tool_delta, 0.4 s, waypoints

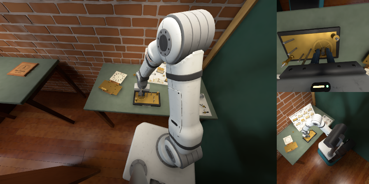R 26 648 407, 0 100 0, -100 0 7, 21. Base. Camera 708, 0 83 55, 100 0 0

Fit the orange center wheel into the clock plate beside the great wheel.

R500500494500500500508 B501500500
